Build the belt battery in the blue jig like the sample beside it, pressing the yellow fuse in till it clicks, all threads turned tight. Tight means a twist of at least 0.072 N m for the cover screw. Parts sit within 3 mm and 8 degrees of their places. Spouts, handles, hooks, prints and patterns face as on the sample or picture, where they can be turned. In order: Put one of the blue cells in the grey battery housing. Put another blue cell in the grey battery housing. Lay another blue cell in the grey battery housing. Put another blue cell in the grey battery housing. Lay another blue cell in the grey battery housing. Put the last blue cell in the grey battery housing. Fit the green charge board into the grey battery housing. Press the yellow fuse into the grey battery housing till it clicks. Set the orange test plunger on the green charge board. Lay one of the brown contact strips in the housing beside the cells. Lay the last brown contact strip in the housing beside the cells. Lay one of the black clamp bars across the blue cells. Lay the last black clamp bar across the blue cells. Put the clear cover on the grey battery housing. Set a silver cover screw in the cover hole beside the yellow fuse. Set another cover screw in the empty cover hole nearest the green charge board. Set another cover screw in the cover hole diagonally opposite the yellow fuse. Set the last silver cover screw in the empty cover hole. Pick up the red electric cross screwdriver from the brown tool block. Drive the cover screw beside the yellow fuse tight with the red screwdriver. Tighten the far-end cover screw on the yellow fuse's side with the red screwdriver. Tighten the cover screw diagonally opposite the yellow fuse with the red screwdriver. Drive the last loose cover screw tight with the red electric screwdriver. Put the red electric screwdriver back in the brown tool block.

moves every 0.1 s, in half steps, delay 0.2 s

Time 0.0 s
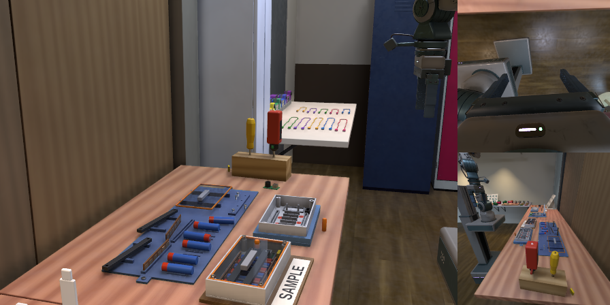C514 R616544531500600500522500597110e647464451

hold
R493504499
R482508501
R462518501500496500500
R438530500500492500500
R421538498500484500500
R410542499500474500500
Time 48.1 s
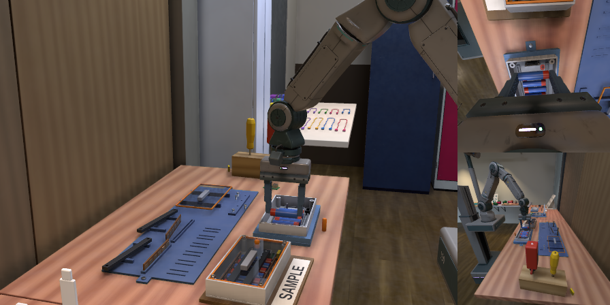C514 R535602524500600500404499529064e583482483

hold
R500504500500498500500
R500510500
R501520502
R500528500
R500528500
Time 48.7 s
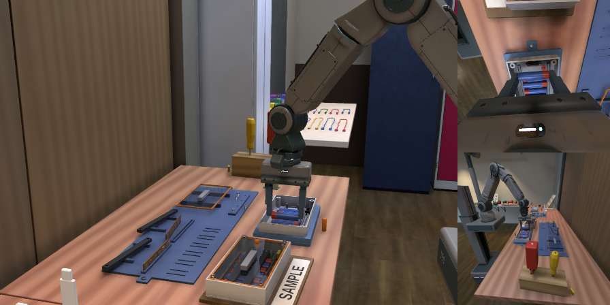C514 R535604524500600500404500528064e582482484

R500522500
R500516500
R500514500
R500512500
R500512500
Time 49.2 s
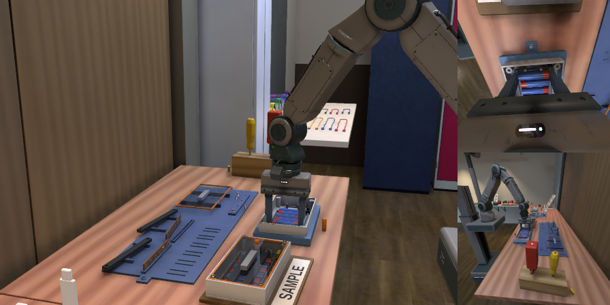C514 R535611524500600500404500528064e579486486

R500512500
hold
hold
R500506500
R500502500500500500510
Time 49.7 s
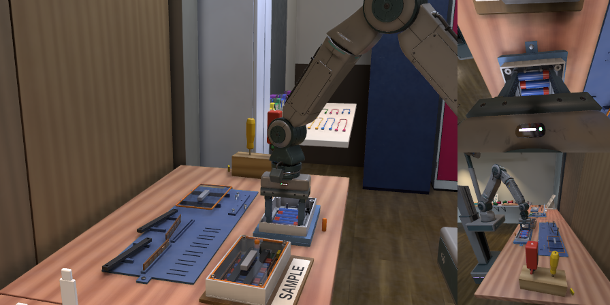C514 R535612524500600500404500528064e578486487

R500500500500500500506
R500500500
hold
hold
hold
R500496500
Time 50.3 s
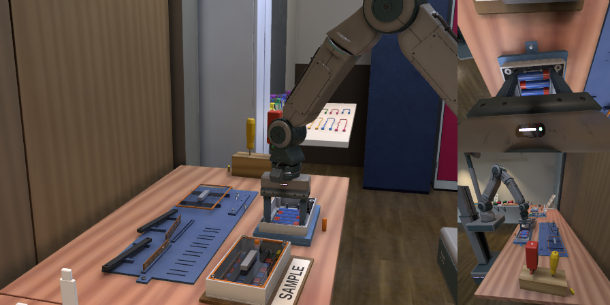C514 R535612524500600500404500528070e578486487

R500484500e498484497
R500468500e498466497
R500454500e501456497
R501450502e505454497
R500454500e503456498
R500458500e502458499
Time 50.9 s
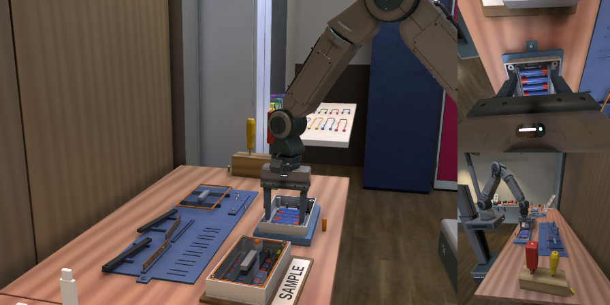C514 R535605524500600500404500528070e579480486

R500462500e500460500
R500462500e500460500
R500466500e497462502
R500478500e493470504
Re495486503
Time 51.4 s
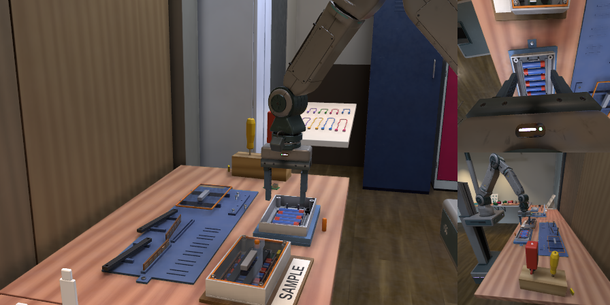C514 R535592524500600500404500528070e579466486

hold
hold
hold
hold
B501500498
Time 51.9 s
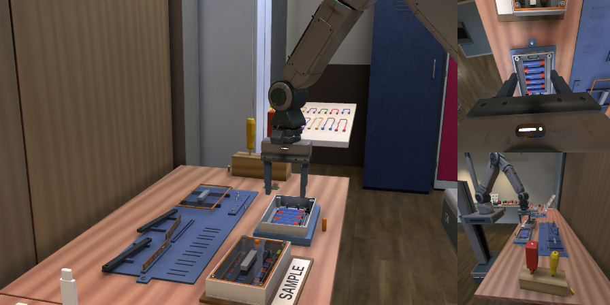C514 R535591524500600500404500528070e578465486

B504500489
B509500475
R499500503 B514499460
R500500504 B519499448
B523499439
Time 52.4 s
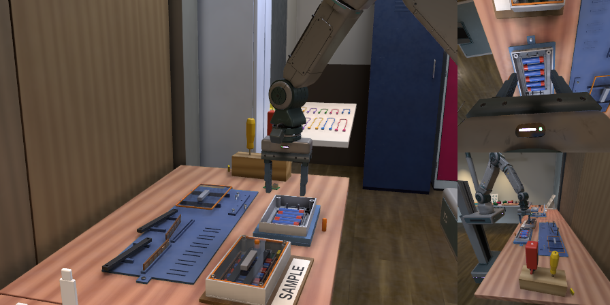C514 R536590530500600501405500532070e577465492

B526498433
R500500500 B527498428
R501500502 B527498427
B527498430
B525498434
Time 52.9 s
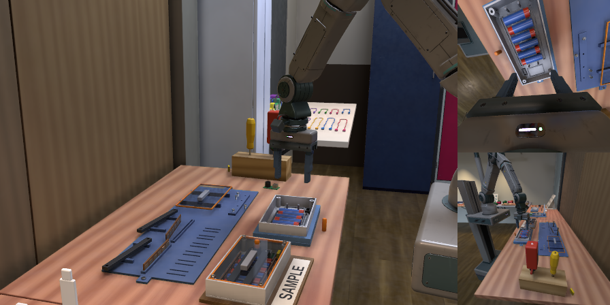C514 R546590560500600500416500555070e577465513

B522499441
B518499451
B514499463
B509499476
R499500497 B504500490
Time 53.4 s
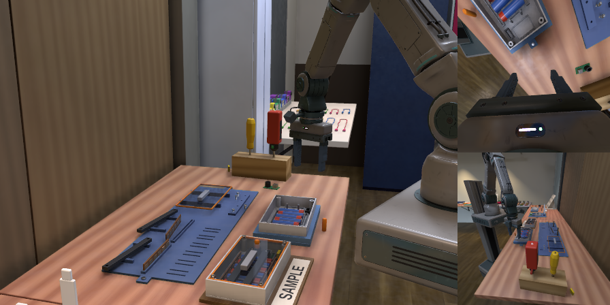C514 R562590584500600500431500572070e580465530

R498498496
hold
hold
hold
R493504508500504500500
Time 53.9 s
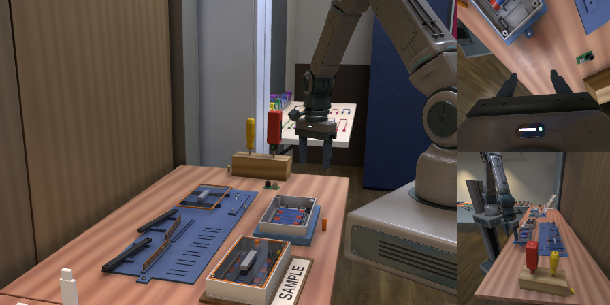C514 R563590586500600500433500574070e580465531

R485508514500512500500
R477510521500532500500
R475512525500552500500
R476512523500560500500
R478512520500562500500
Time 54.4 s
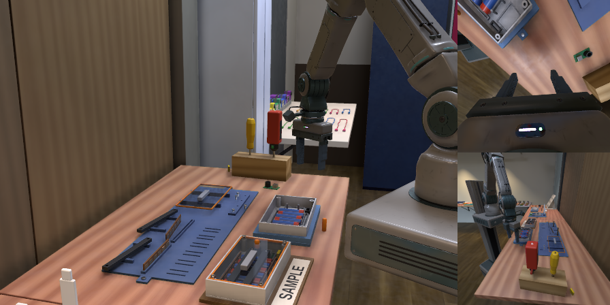C514 R560592590500600500447500584070e576469533

R479510520500564500500
R479510520500564500500
R479510520500564500500
R479510521500564500492
R479510521500564500500e460528498
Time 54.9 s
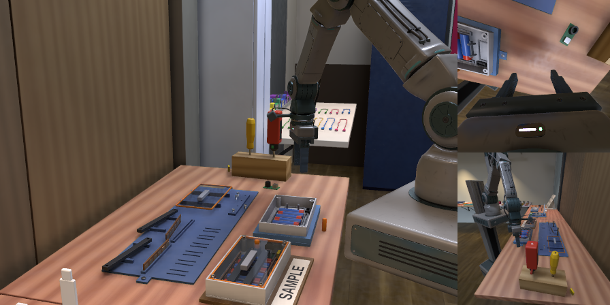C514 R554595596500600500504500600070e567475535

R479510521500564500492
R479510521501564498500
R481510521501564498500
R479510521502564501500
R479512521502562501500
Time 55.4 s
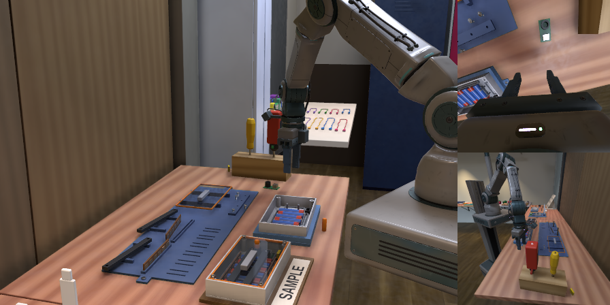C514 R549597601501600500556500583054e559482535

R481512521500562500500
R479510521500564500500
R479510521500564500500
R479510521500564500500
R479510521500564500500
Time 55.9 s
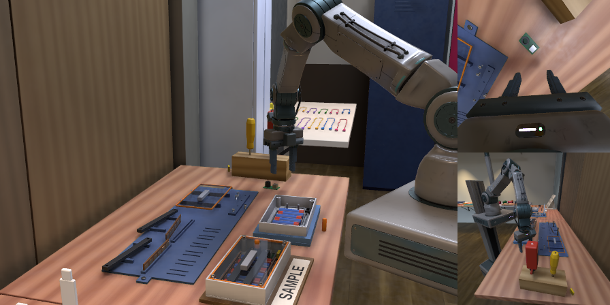C514 R542600607501600500595499531054e550492535

R481510521502564501500e475540500
R477512524502562501500e478542502
R475512525500556500500
R480510523500540500500
R483510518500522500500
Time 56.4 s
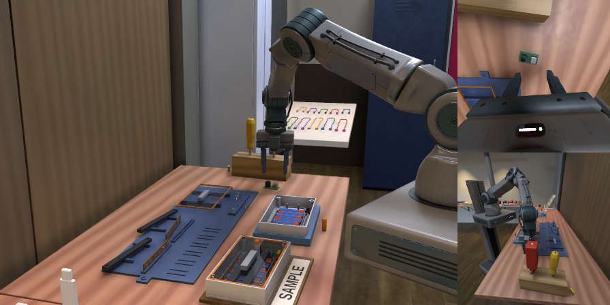C514 R536603613500600500596500473054e545503537

R490506510
hold
hold
hold
hold
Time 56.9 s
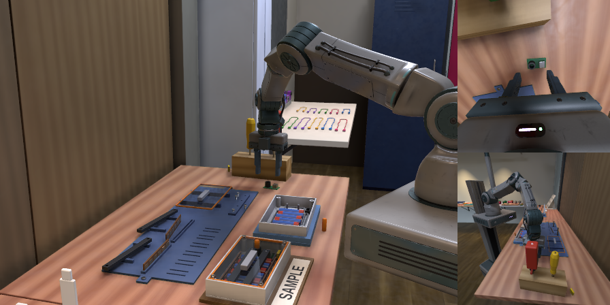C514 R533605617501600500591499459054e544507538

hold
R507504504502502501500
R516512509
R516526509500502500500
R509538508500502500500
R503536504
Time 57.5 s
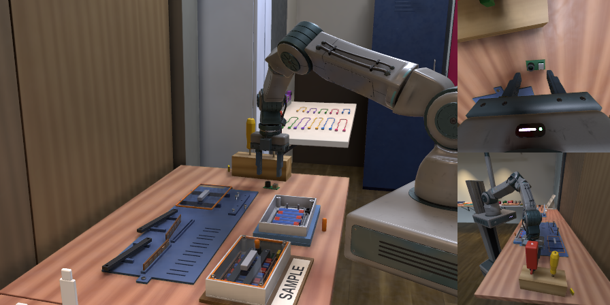C514 R535607618500600501591500458054e545509540

R502526501
R500514500
hold
hold
R500498500500500500476
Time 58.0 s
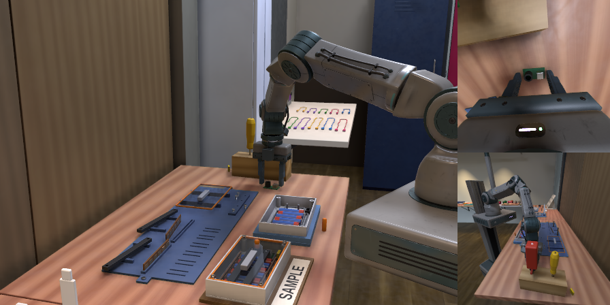C514 R536614618500600501590500457054e545512542

hold
hold
hold
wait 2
R500488500
R500474496
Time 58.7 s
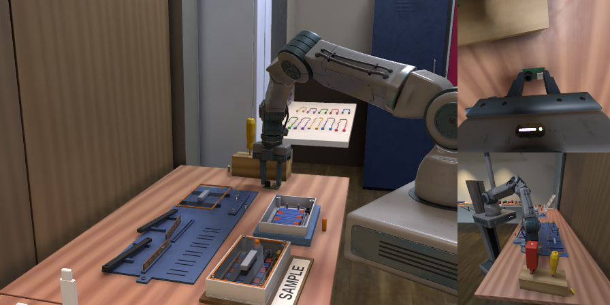C514 R536614618500600501590500457040e545512542

R504456481500498500500
R504442463500494500500
R508446436500490500500e486430447
R512462413498490499500
R514480402499492497500
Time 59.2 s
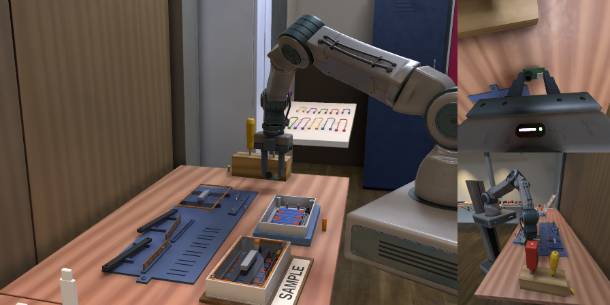C514 R537602610500600501592501461040e544499534

R515490400499492497500
R514496398498492499500
R514498398500494500500
R514502398500494500500
R513504399498494499500
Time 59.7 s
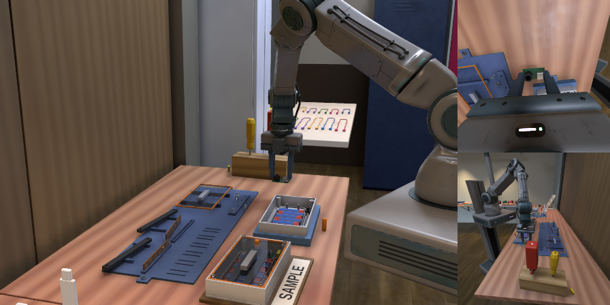C514 R540599586500600501595500467040e543485520

R512506408498492499500
R512508422500492500500e505474462
R510510446500494500500e502488476
R505512471e499496493
R501508489
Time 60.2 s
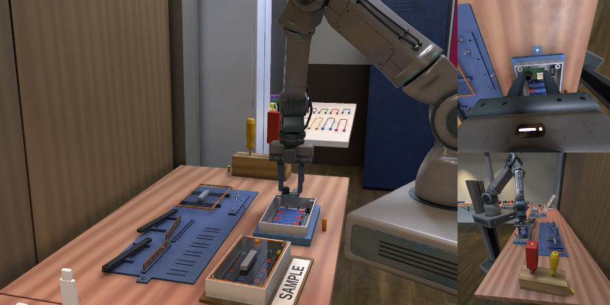C514 R543601561500600501597501474040e546473506

R500504496
hold
hold
R503504499500502500500
R504508493
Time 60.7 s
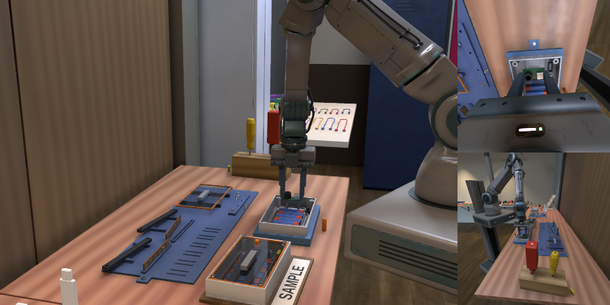C514 R544603559500600501597500474040e546473506

R504516493500502500500
R503524495
R504530497498502499500
R502538497
R500538496
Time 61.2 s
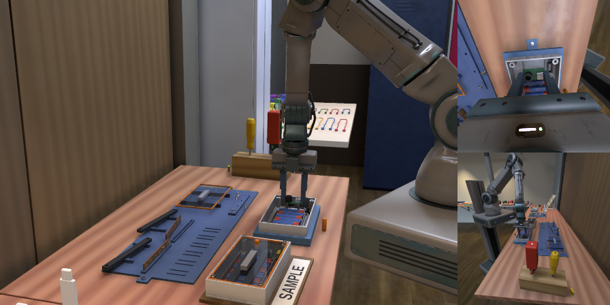C514 R544606558500600501596500472041e545475508

R498534495
hold
hold
R498526492
R498518492
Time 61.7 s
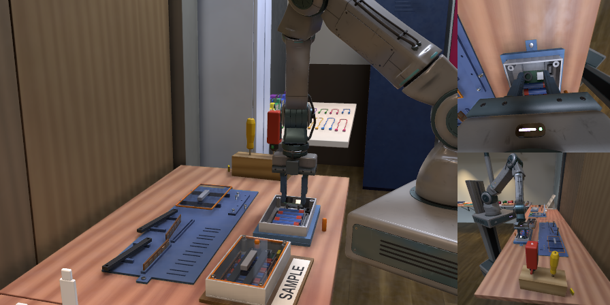C514 R545608558500600500596500472040e545476510

R498512492
R498506492500498500500
R498504492
hold
hold
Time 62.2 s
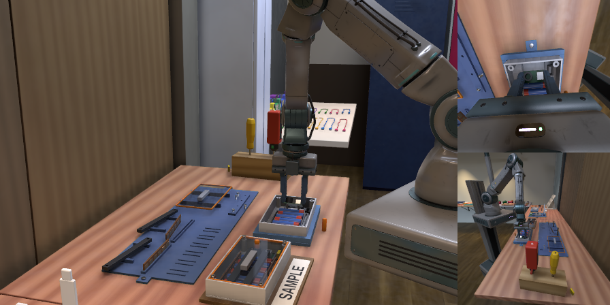C514 R545607558500600501596500472040e545475509

R499504497504500497500
R500502500509500496500
R501502503516500495500
R503502506521500496500
R503502506523500492500
R502502505523500492500
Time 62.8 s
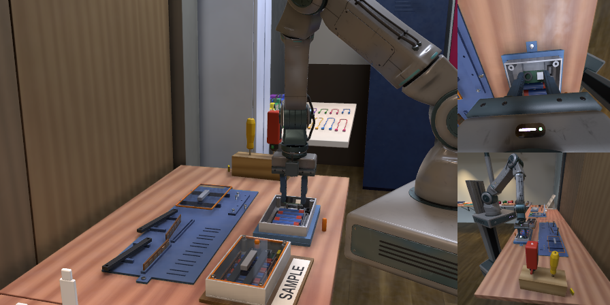C514 R545607559503599510596500472040e544475504

R500500504525500493500
R503500504525500493500
R502500501522500494500
R500502500522498494500
R501502503525498493500
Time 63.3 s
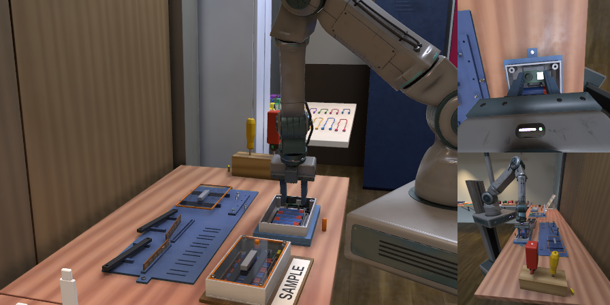C514 R545608560509595530596500472040e539476497

R501500503523500492500
R500500500519500495500
R501502498514500496500
R503502499508500498500
R500500500
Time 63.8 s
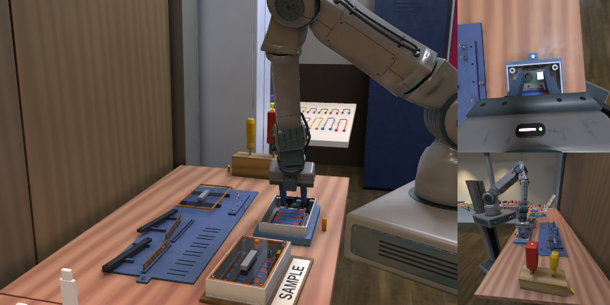C514 R545608560514586549596500473040e532483485

hold
hold
R501506503
R500512504500502500500
R498514503
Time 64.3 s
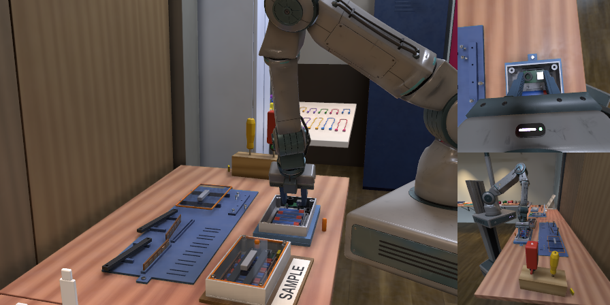C514 R545608560515584551596500473040e532483485

R497512501
R500510500
R502508501
hold
hold
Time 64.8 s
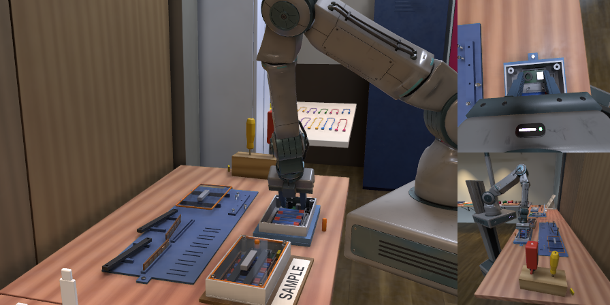C514 R545611561515584551596500472040e531485487

R500504500498500499510
R500504500498500499503
hold
R504504497500500500500
hold
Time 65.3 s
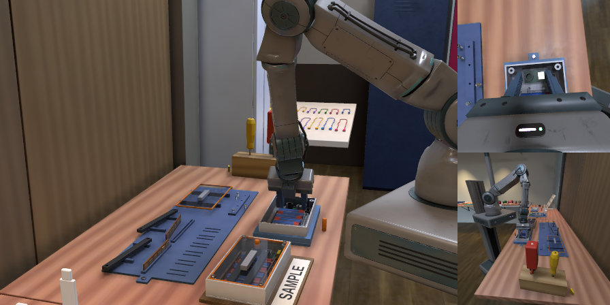C514 R545611561515584551596500472044e531485487

hold
hold
hold
R503490499
R502474501
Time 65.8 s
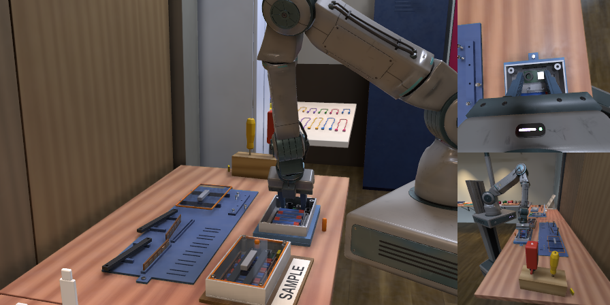C514 R545611561515584552596501472043e531485488

R495454513494498499500
R487444527488496500500
R473448552483494502500
R461458574478492502500
R456466587478492502500
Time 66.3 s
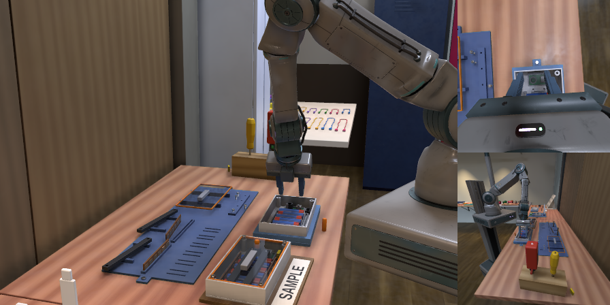C514 R542600567513588545597499475043e532483481

R455470589480494503492
R455472589480492503500e499526575
R452474590477490503484e505530585
R452474590476490505500e512530594
R452472590478492506492e518534599
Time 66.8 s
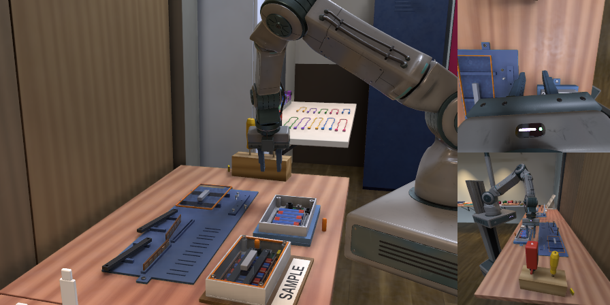C514 R529591591509596527599496484027e532489500

R452472590481492505500e522542600
R452474590483492506500e527554602
R456478583482492508500e535562605
R460486572480492507500
R472496551485492506500
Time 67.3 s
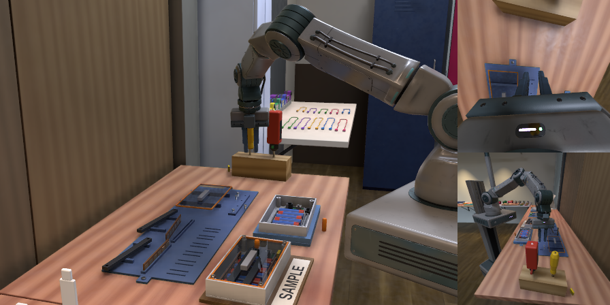C514 R517584615503600508600497492019e538502528

R483504527491494504500
R491502509
hold
R498500499
R500500500
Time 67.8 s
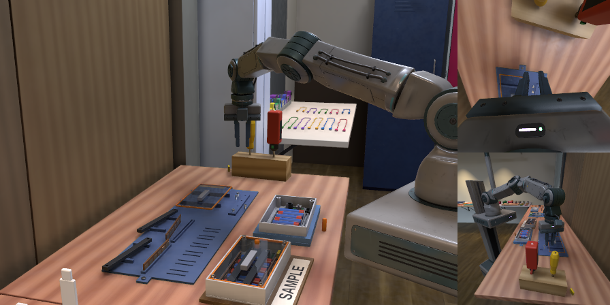C514 R513584622501600500600499496019e545512541

hold
B508500501
B521500501
B535500500
B547500500
B555500500
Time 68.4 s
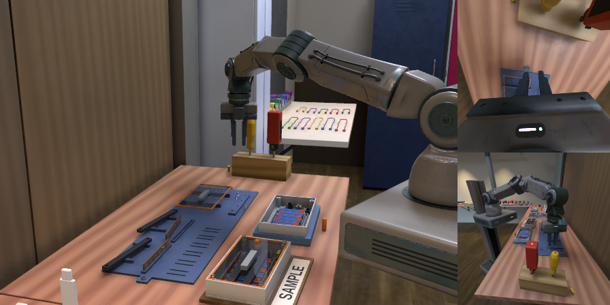C514 R507584627501600501600499496019e539512546

B558500500
B557500500
R500500500 B553500501
B544500501
B532500501
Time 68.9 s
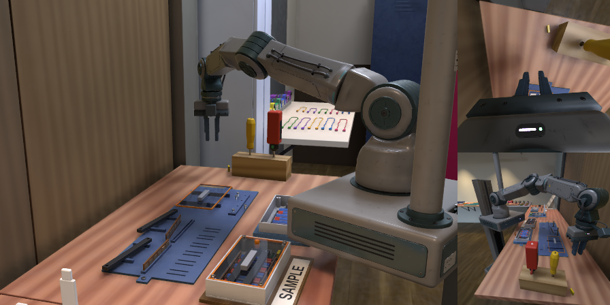C514 R487584647501600500600499497019e521512563

B518500500
hold
hold
hold
hold
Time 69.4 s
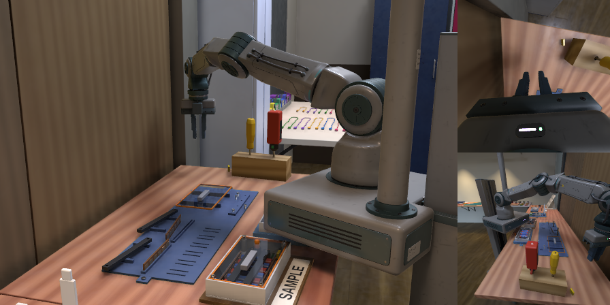C514 R478584655501600500600499497019e510512574

hold
hold
R509508505
R517518510500498496500
R534532517500496488500
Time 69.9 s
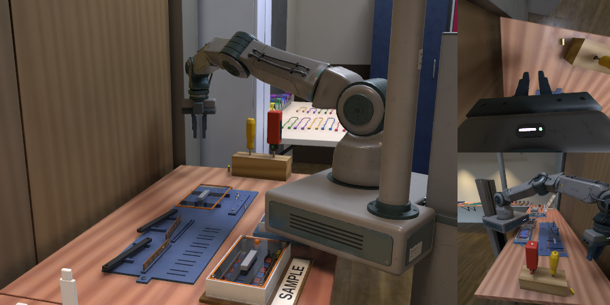C514 R478584655501600500600499497019e510512574

R547542522501494482500
R554550526501492478500
R556552527501490478500
R555552529501490478500
R551546527500492479500
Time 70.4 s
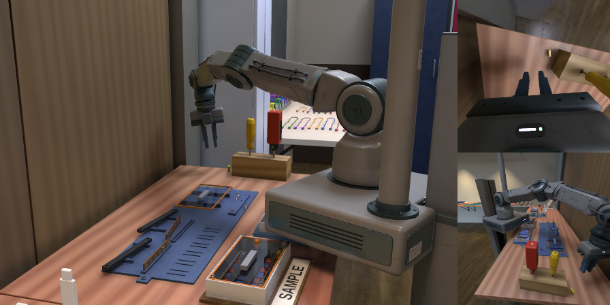C514 R491596661518598501598482503019e513524580

R539536520501496487500
R525524512501498494500
hold
R503502502
hold
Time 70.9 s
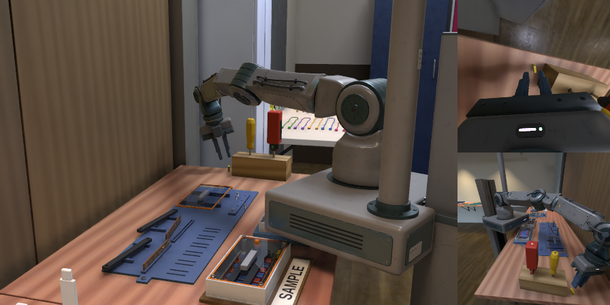C514 R500604666528596503596472507019e517532584

R500500500
hold
R503506499500500496500
R505514498499498493500
R509528500
R512536502
